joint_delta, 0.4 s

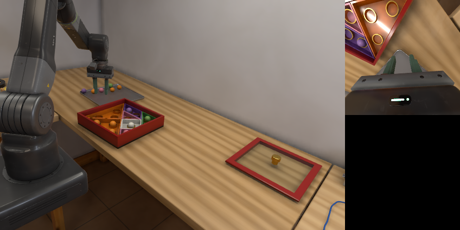R joints -42 39 88 0 54 -3, 467 278 93, -1 0 -100, -70 71 0, 38. Torso joints 485. Base. Camera -121 -704 538, 67 59 -44, 69 -72 9

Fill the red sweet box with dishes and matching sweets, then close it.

R446599308503590553500 B500500500
